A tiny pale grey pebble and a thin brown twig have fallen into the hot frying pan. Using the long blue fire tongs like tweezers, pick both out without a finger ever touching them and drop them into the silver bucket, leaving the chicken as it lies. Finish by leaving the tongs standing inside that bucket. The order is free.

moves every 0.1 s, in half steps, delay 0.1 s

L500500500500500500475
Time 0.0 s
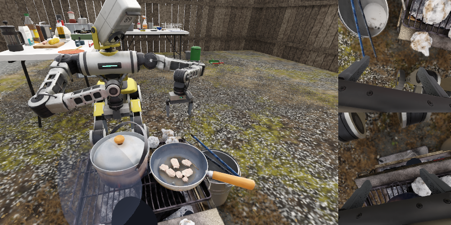C530 R442624422500600500597500525110e373584407 L516618449500600500403500475110e546572514

R498484501504504498500e497484495 L513502502497498499500
R499460503507512496500e490454485 L532506508495496498500
R497434504512520493500e483436482 L550508511494496497500
R497416504516524491500e481444486 L561510512491494496500e485352531
R497406504517528489500e481446490 L571510513489492497500
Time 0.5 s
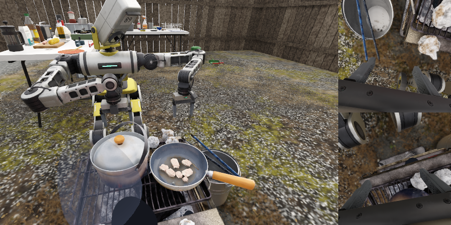C530 R441612422505600507599494512110e370573404 L525620451502600496404501472085e545548520

R497402506518528488500e477442492 L579510516486492496500
R499404503519530489500e474450494 L582512516488492495500
R503414494519530489500 L580516513488492495500
R509432484519530489500 L576526506487490493500
R514448472519530489500 L575534500487490493500
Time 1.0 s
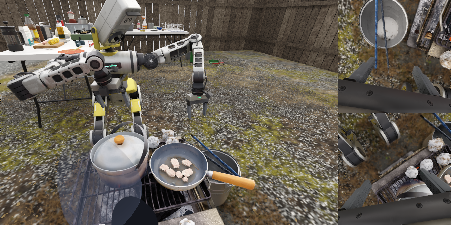C530 R442590422518596519598485486110e365563403 L544623454506599486406501465085e540536525

R521466459521530488500 L568544490488492495500
R527484449518530488500 L560554481488492495500
R531494444518530488500 L550560475488492495500
R532498441519530489500 L543564470488492495500
R531498440519530489500 L535566465490492494500
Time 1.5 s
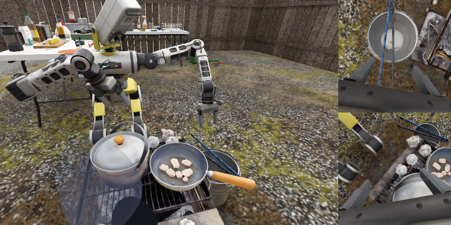C530 R448584410535589529588480457110e363563403 L561637450512596476409501458085e543543524

R531498440518530488500 L534566463491494496500
R533498439518532488500 L533564461491494496500
R532498437517532489500 L534564463490492494500
R532496437517530489500 L533566464490492494500
R530496438518530488500 L533566464491494496500
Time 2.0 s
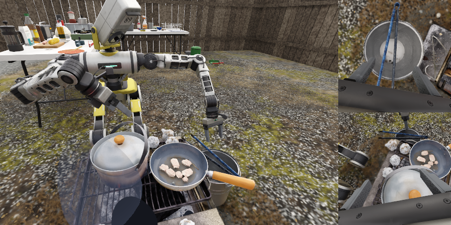C530 R457583392554578531568482429110e367567403 L571656440518593468413501452085e546568517

R530496438519530489500 L533564461489494497500
R532496437519530489500 L533562464491494496500
R532496437518530488500 L528556468491494496500
R530496438517530489500 L525546470491494496500
R526496444515528490500 L517532481
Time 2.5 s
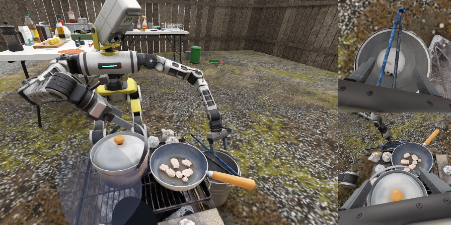C530 R465582375569567527544491411110e374567404 L579672431523589462415499447085e543587510

R522496453513524491500 L507514492
R515498469509516495500 L502502499
R506500485504506498500
hold
hold
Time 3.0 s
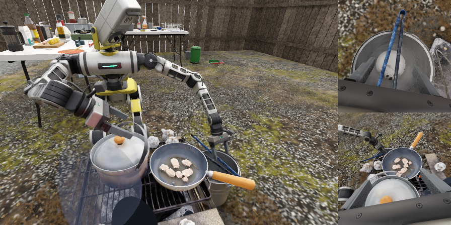C530 R468581368575562523533496406110e378567404 L579674429523589461415499447085e542589508

L500500500
R500500500 L503514496
L507536492
L510562485
L513576479
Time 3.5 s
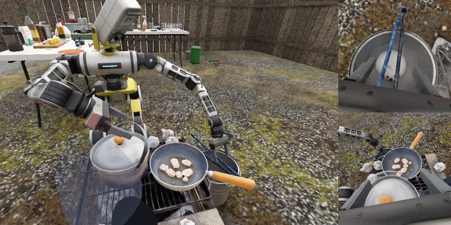C530 R468581368575562523533495406110e377567404 L581681428523589461415499447085e539595504

L512578480
L512564484
L510548490
L507532492
L503518496
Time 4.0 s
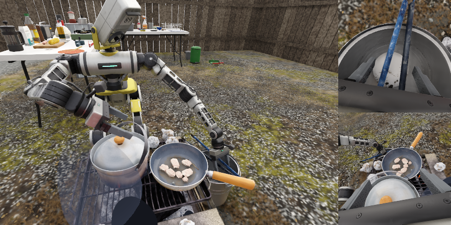C530 R468581368575562523533495406110e377567404 L583695424523589461415499447085e531605490

L502506499
L500502500
hold
hold
L500500500500500500460
L500500500500500500460
